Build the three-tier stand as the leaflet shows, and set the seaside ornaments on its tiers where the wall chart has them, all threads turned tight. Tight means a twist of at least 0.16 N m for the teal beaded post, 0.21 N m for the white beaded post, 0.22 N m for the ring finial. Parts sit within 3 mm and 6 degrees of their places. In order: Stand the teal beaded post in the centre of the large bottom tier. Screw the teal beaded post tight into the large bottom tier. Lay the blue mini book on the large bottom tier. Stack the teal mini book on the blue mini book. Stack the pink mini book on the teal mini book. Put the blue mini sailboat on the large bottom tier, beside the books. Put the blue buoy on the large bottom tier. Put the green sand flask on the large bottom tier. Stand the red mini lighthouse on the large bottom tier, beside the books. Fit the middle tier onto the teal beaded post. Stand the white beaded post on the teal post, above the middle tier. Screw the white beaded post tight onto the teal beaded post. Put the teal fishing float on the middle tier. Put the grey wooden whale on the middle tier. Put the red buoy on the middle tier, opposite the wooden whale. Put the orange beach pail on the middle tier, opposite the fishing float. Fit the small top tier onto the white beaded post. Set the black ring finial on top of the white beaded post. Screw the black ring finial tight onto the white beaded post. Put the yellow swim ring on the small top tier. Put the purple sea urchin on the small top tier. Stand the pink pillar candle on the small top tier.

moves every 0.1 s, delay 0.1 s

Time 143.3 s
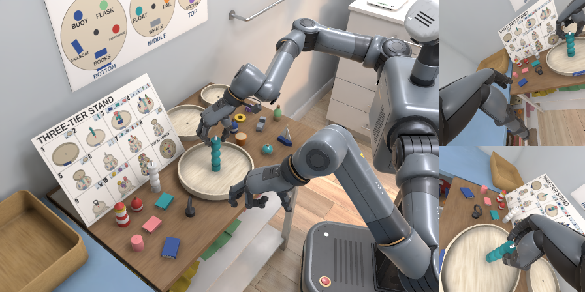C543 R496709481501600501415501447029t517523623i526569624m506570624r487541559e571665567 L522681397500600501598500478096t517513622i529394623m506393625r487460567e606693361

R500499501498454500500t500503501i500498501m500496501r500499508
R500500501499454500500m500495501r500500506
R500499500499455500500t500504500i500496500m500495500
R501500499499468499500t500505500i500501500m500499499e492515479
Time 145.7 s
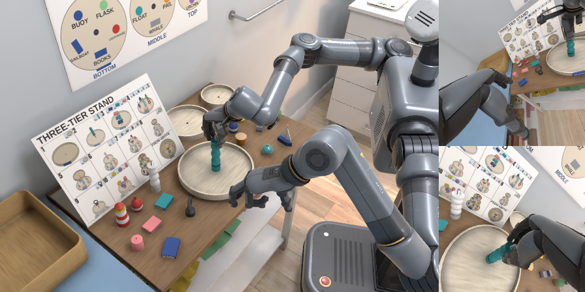C543 R496709481500600500433500575027t518523624i525567624m506567625r487541558e565663540 L522681397500600501598500478096t517513622i529394623m506393625r487460567e606693361

R501501500499446499500t500499500m500503500
R502500501499441499500i500501500e510503555
R502500500499440500500t500499500i500501500
R501500499499441500500m500501500r500500503e512505538
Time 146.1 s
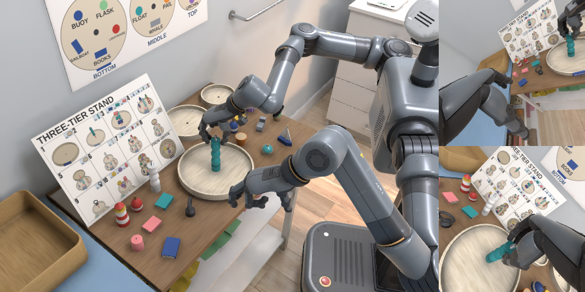C543 R496709481501600501400501496031t518522624i526570624m506570625r487541558e569664561 L522681397500600501598500478096t517513622i529394623m506393625r487460567e606693361

R501500499499444500500t499500500i500501500r500499506e511501528
R501499499498449500500
R501498499498452500500t499502500i500499500m500498500r500500506
R501499500498453500500t500506500i500496500m500495500
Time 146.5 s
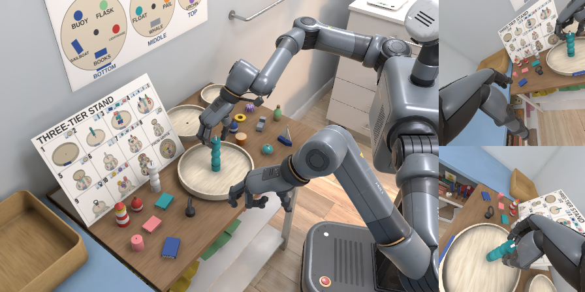C543 R496710481501600501432501427032t517522624i526570624m506570625r487540564e571666567 L523681397500600501598500478096t517513622i529394623m506393625r487460567e606693361

R500499500498454500500t500506500m500495500
R501499499499459500500t500505500i500501500m500495500
R501499499499477500500t500505500m500500499e494512483 Le500500500
Rt500505499i500497500m500497499r500500499
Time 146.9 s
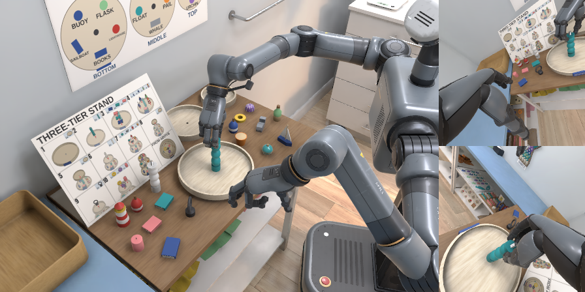C543 R496709481500600500479500402026t517526624i526570625m506567625r487541567e568671560 L522681397500600501598500479096t517513622i529394623m506393625r487460567e606693361

Rt501513497i499493499m500494498r500500497
R501500499500506500500t501518494i499490498m500490497
R500500499500524499500t501517495r500500497
R500500500501540500500t502512496i500495498m500493497r500500497
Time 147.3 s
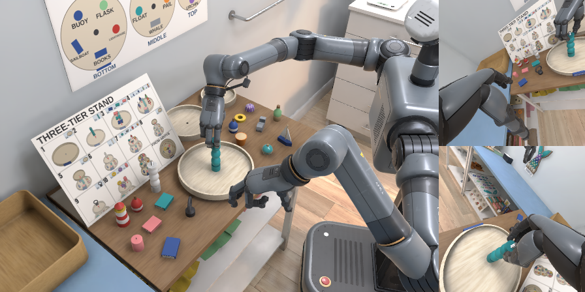C543 R496709481501600500465500406022t516528624i525567624m506566625r487541564e569671563 L522681397500600501598500479096t517513622i529394623m506393625r487460567e606693361

R500500500501545501500t502515496i500495499m500492497r500500497
R499500500500546500500t502516495i500494498r500500497e505484509
R499500500499547500500t502517495i499493499m500491497r500500497
R499500500500551500500i499493498
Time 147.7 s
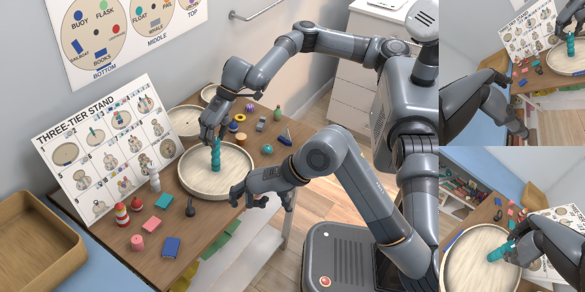C543 R497709481501600500418501443022t517528623i525567624m506566625r487541560e571665567 L523681397500600501598500479096t517513622i529394623m506393625r487460567e606693361

R499500500500555500500r500501498
R498500500501557501500r500501498e489490463
R498500501501558500500 L500500501
R498500502501559500500
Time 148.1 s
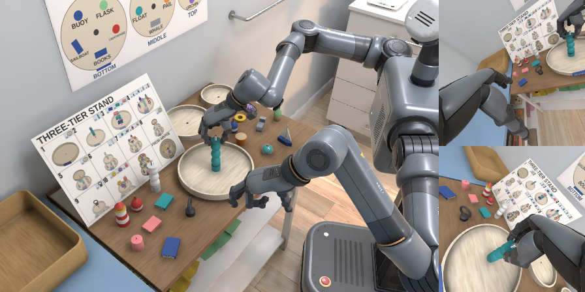C543 R496710480501600499405501532022t517527624i525566624m506566624r487542557e567662553 L523681397500600501598500479096t517513622i529394623m506393625r487460567e606693360

R499500502501556500500t501514496i500495499m500494498r500501499e494500444 L499500501
R499500502501535500500t500505499i500499500m500498499r500501500
Rt501500500i500501500m500501500r500500501
R500500502500502500500t501499500i500502500m500502500r500499501
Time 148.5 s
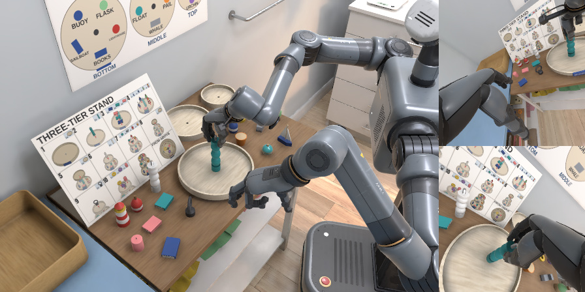C543 R496710481501600500434500575024t516525624i525567624m506566625r486542557e565662537 L522681397500600501598500479096t517513622i529394623m506393625r487460567e606693360

R500500502t501499500i500503500m500502500
Rt500499500i500503500m500503500 L500500500
R500500499m500503500 L500500499
R500500499500496499500i500499500
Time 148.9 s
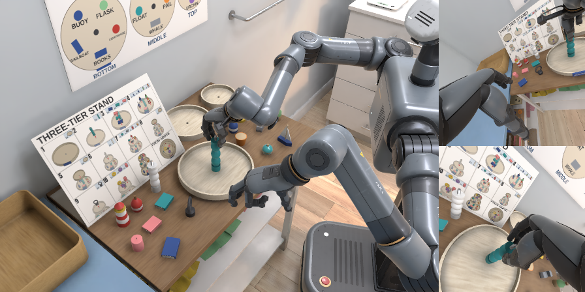C543 R496710481500600500435500576030t517522624i526570624m506569625r487542558e565662537 L522681397500600501598500478096t517513622i529394623m506393625r487460567e606693361

R500500500499475500500t500500499i500499500
R500500501499453500500
R501500502499443500500i500501500m500501500r500499502e508500555
R502500501499441500500
